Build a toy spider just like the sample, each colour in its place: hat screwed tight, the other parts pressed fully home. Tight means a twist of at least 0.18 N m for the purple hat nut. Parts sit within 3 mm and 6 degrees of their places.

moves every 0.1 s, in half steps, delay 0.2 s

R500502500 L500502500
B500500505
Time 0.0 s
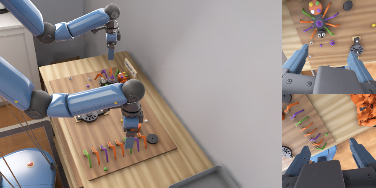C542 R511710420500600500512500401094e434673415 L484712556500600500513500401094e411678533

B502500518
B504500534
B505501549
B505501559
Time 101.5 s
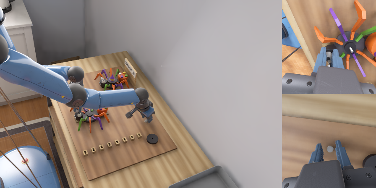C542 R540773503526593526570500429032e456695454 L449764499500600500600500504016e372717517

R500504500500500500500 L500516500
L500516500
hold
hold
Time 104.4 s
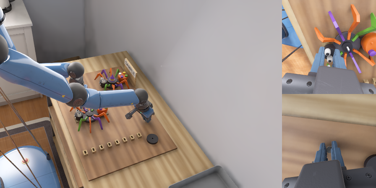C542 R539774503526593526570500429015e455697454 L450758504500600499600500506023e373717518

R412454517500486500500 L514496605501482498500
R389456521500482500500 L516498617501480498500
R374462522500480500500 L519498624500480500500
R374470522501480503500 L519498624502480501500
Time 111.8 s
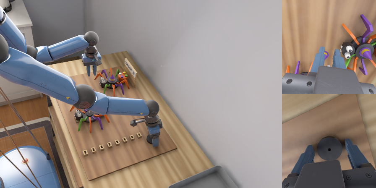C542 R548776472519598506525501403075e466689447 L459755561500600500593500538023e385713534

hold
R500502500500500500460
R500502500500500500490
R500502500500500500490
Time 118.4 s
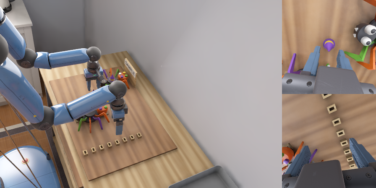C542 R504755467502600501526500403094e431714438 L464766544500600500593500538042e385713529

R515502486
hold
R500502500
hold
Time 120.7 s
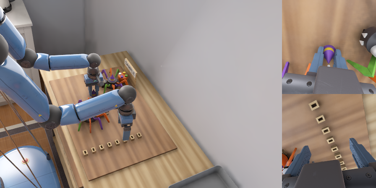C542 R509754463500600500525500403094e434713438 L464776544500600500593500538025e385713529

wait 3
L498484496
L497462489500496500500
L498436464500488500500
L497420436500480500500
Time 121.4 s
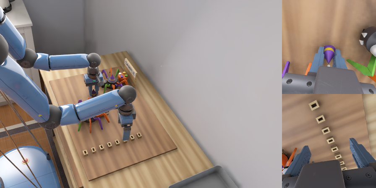C542 R509755463500600500525500403094e434713438 L464773543500600500592500538025e385713528

L495434405499472502500
L492460385499464502500
L494492381499464502500
L494516390499466502500
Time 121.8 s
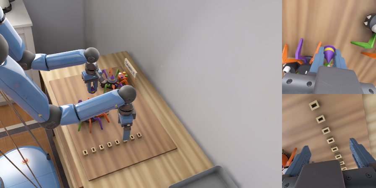C542 R509754463500600500525500403094e434713438 L463758527500600500584500554025e384714523

L495522416500474500500
L497518445498482499500
L499510474
L500504493
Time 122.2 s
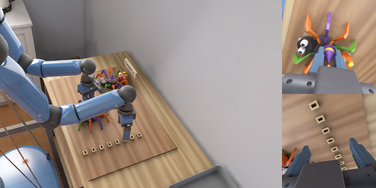C542 R509755463500600500525500403094e434713438 L461760507500600501571500570025e383714518

hold
hold
L509512492
L519520483
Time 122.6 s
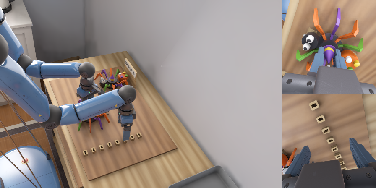C542 R509754463500600500525500403094e434713438 L461761504500600500568500573025e383714517

L514518487501500498500
L505516496
L500516500
L499514502
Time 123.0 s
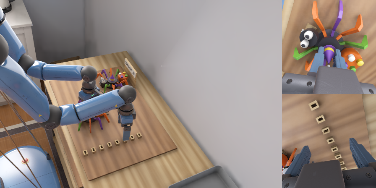C542 R509755463500600500525500403094e434713438 L464764502500600500568500573025e385713516

L497514501
L500516500
hold
hold
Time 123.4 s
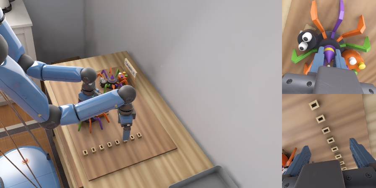C542 R508754463500600500525500403094e434713438 L464766502501600500568500573025e385713516

L500508500500546500500
L500508500500592500500
L500508500500608500500
L501508498500610500500
L501508498500610500500
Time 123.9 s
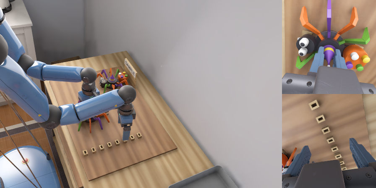C542 R508754463500600500525500403094e434713438 L464766502501600500593500536025e385713516

L501508498500612500500
L500510500500610500500
L500510500500610500500
L500510500500612500500
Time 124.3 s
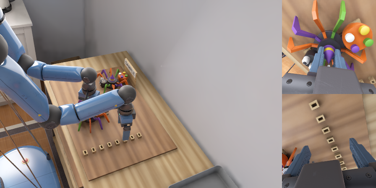C542 R508754463500600500525500403094e434713438 L464766502500600500589500455025e385713516

L501510498500610500500
L501510498500610500500
L501510498500612500500
L500510500500610500500
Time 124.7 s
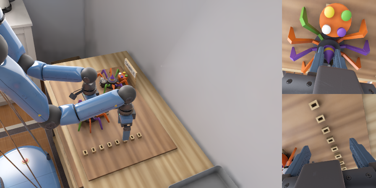C542 R508754463500600500525500403094e434713438 L464766502500600500536500407025e386713516

L500510500500610500500
L500510500500610500500
L500510500500612500500
L500510500500612500500
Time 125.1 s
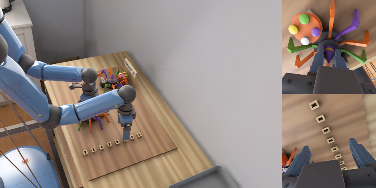C542 R508754463500600500525500403094e434713438 L464766502499600500445500417025e386713516

L501510498500610500500
L501508498500610500500
L500508500500612500500
L500508500500610500500
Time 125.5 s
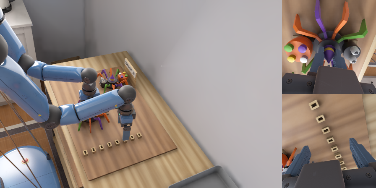C542 R508754463500600500525500403094e434713438 L464766502500600500401500486025e386713516

L500506500500610500500
L500506500500610500500
L500506500500610500500
L500504500500612500500
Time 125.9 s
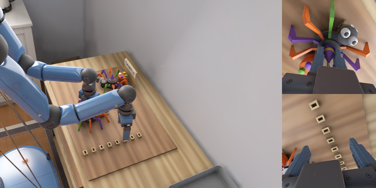C542 R509754463500600500525500403094e434713438 L464766502500600501424500565025e385713516

L500504500500604500515
L500504500500564500513
hold
hold
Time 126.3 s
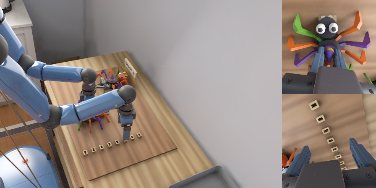C542 R509754463500600500525500403094e434713438 L464766502500600501485500599025e385713516

hold
hold
hold
hold
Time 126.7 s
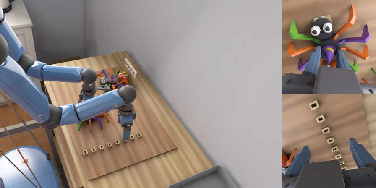C542 R509754463500600500525500403094e434713438 L464767502500600500494500600038e385713516

L500502500500452500500
L500502500500402500500
L500502500500384500500
L500502500500384500500
L500502500500384500500
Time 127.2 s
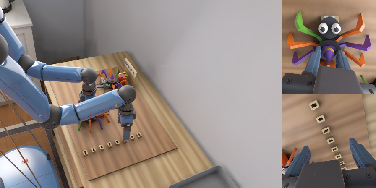C542 R509754463500600500525500403094e434713438 L464767502500600501449500586038e385713516

L500502500500384500500
L500502500500384500500
L500502500500384500500
L498502499500386500500
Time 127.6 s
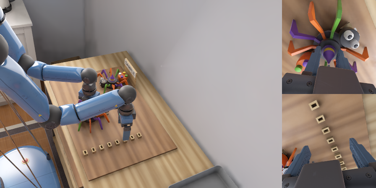C542 R509754463500600500525500403094e434713438 L464767502500600500403500524038e385713516

L499502497500386500500
L501502498500384500500
L500502500500384500500
L500502500500384500500
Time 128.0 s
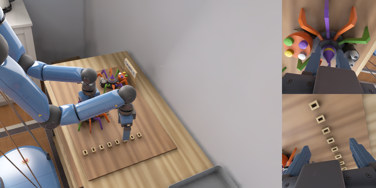C542 R509754463500600500525500403094e434713438 L464767502500600500428500431038e386713516

L500502500500384500500
L500502500500384500500
L500502500500384500500
L500502500500384500500
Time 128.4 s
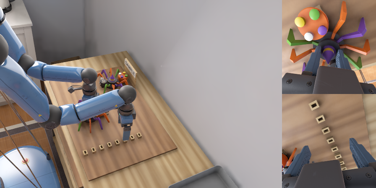C542 R509754463500600500525500403094e434713438 L464767502500600500498500400038e386713516

L500502500500384500500
L500502500500386500500
L500502500501386498500
L500502500501384498500
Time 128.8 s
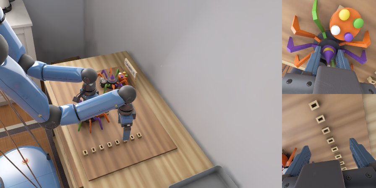C542 R509754463500600500525500403094e434713438 L464767502500600500583500445038e386713516

L498502499500384500500
L500502500500384500500
L500502500500384500500
L500502500500386500500
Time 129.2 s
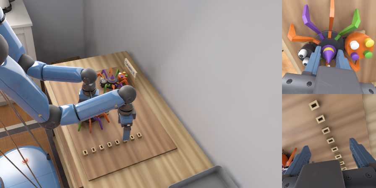C542 R509754463500600500525500403094e434713438 L464766502500600500595500530038e385713516

L500502500500394500476
L500502500500434500500
L500502500500478500500
hold
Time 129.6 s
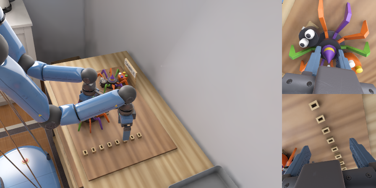C542 R509754463500600500525500403094e434713438 L464767502500600500549500587038e386713516

hold
hold
L500502500500508500500
L500502500500550500500
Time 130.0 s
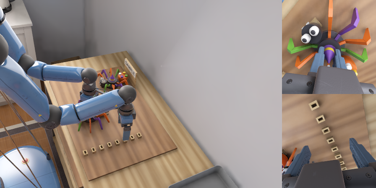C542 R509754463500600500525500403094e434713438 L464766502500600500540500592024e386713516

L500502500500594500500
L500502500500612500500
L500502500500616500500
L500502500500616500500
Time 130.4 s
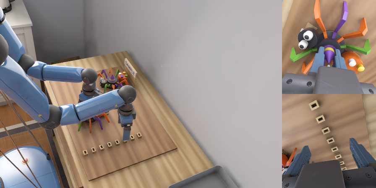C542 R509754463500600500525500403094e434713438 L464767502500600500578500562024e386713516

L500502500500614500500
L500502500498614499500
L500502500500616500500
L500504500500616500500
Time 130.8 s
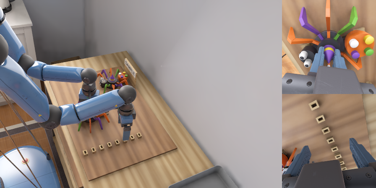C542 R509754463500600500525500403094e434713438 L464767502500600500598500478024e385713516

L502502501500616500500
L502502501500616500500
L500504500500616500500
L501504498500616500500
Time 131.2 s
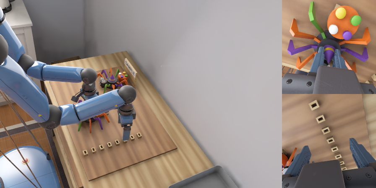C542 R509754463500600500525500403094e434713438 L464767502500600500544500410024e385713516

L501504498500616500500
L501504498500616500500
L501504498500616500500
L501504498500616500500
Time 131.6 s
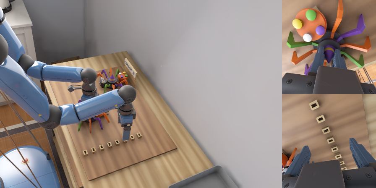C542 R509754463500600500525500403094e434713438 L464767502500600500457500410024e385713516

L501504498500616500500
L501504498500616500500
L501504498500616500500
L501504498500616500500
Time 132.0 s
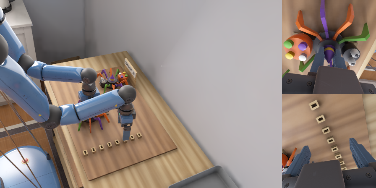C542 R509754463500600500525500403094e434713438 L464767502500600500406500466024e385713516

L501504498500616500500
L499504497500614500500
L499504497500614500500
L498504499500616500500
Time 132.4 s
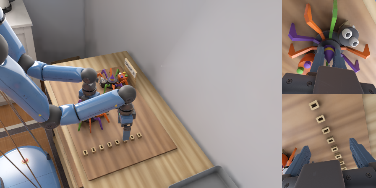C542 R509754463500600500525500403094e434713438 L464767502500600500415500553024e385713516

L498504499500608500514
L498504499500566500500
L498504499500522500500
L498504499500504500500
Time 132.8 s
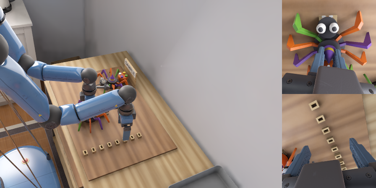C542 R509755463500600500525500403094e434713438 L464767502500600500485500599024e385713516

hold
hold
hold
hold
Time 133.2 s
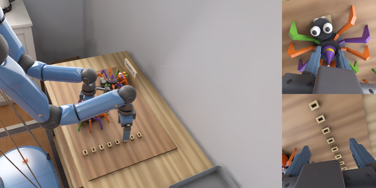C542 R509754463500600500525500403094e434713438 L464767502500600500495500600038e385713516

L500502500500450500500
L500500500500400500500
L500500500500386500500
L500502500500384500500
L500502500500384500500
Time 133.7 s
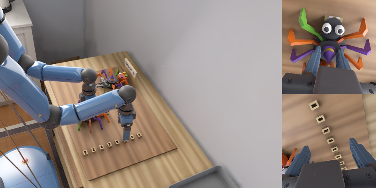C542 R509754463500600500525500403094e434713438 L464767502500600500449500586038e385713516

L500502500500384500500
L500502500500384500500
L500502500500384500500
L500502500500384500500
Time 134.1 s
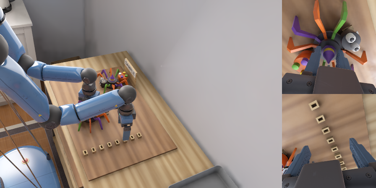C542 R509754463500600500525500403094e434713438 L464767502500600500401500513038e385713516

L500502500500384500500
L500502500500384500500
L500502500500384500500
L500502500499386502500
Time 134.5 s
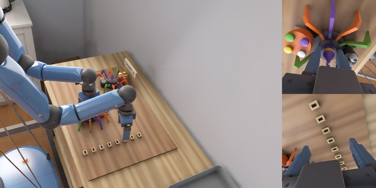C542 R509754463500600500525500403094e434713438 L464767502500600500428500431038e385713516

L500502500499386502500
L500502500500384500500
L500502500500384500500
L500502500500384500500
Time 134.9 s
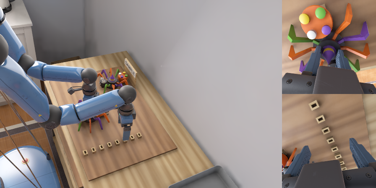C542 R509754463500600500525500403094e434713438 L464767502500600500508500400038e385713516

L500500500500384500500
L498500499500384500500
L498502499500384500500
L500502500500386500500
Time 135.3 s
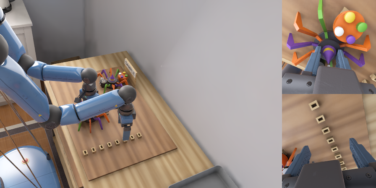C542 R509754463500600500525500403094e434713438 L464767502500600500583500445038e385713516

L500502500500386500500
L500502500500384500500
L500502500500384500500
L500502500500384500500
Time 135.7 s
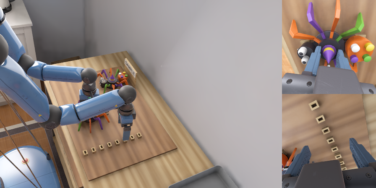C542 R509754463500600500525500403094e434713438 L464767502500600500591500541038e385713516

L500502500500392500476
L500502500500434500500
L500502500500478500500
hold
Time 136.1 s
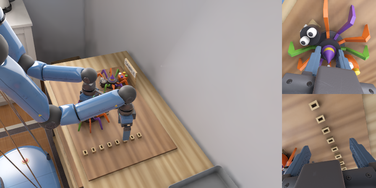C542 R509754463500600500525500403094e434713438 L464767502500600500543500590038e385713516

hold
hold
L500502500500508500500
L500502500500550500500
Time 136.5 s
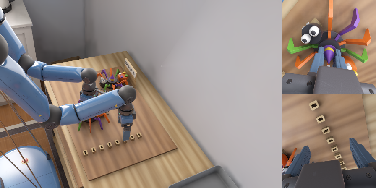C542 R509754463500600500525500403094e434713438 L464767502500600500540500592025e385713516

L500502500501594498500
L500502500501612498500
L500502500500616500500
L500502500500616500500
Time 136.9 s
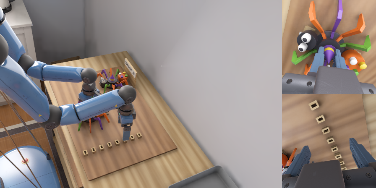C542 R509754463500600500525500403094e434713438 L464767502500600500578500562025e385713516

L500502500500616500500
L500502500500616500500
L500502500500616500500
L500502500500616500500
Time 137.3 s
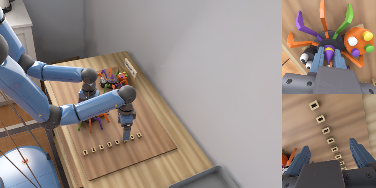C542 R509754463500600500525500403094e434713438 L464767502500600500594500467025e385713516

L500502500500616500500
L500502500500616500500
L500502500500616500500
L500502500500616500500
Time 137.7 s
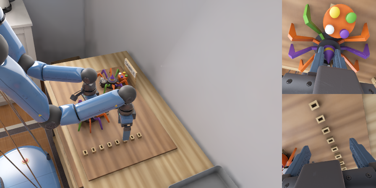C542 R509754463500600500525500403094e434713438 L464767502500600500533500406025e385713516

L500502500500614500500
L500502500500616500500
L500502500500616500500
L500502500500616500500
